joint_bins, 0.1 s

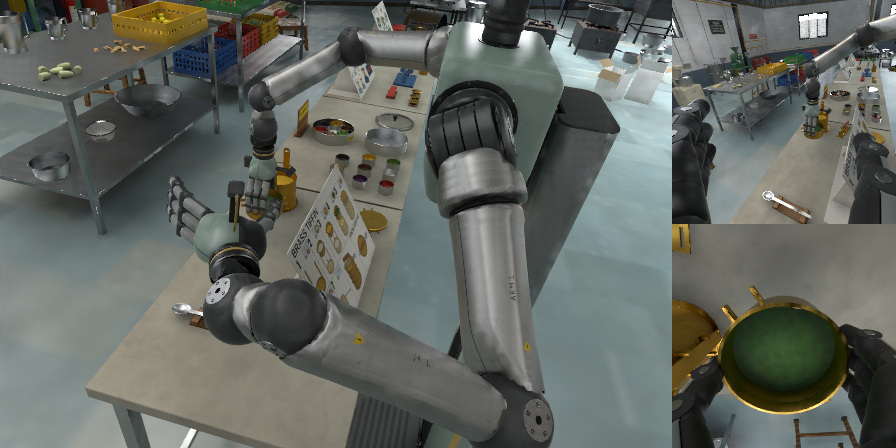R joints 80 32 -108 78 -65 -3 46, 567 -222 126, 0 0 -100, -1 100 0, 105, tips 0 -62 146, 23 56 147, 0 60 147, -23 56 147. L joints -31 47 55 123 -63 45 133, 404 331 499, 49 -87 -7, -86 -47 -18, 126, tips 0 76 145, 23 -74 147, 0 -74 147, -23 -74 147. Torso joints 883. Base. Camera 133 847 888, 15 -79 -59, -96 -25 9

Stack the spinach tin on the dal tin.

136 132 127 135 123 132 116 182 128 128 128 128 128 128 128 128 128 128 128 128 128 128 128 128 128 128 127 255 128 128 128 128 128 128 128 128 128 128 128 128 129 128 128 128
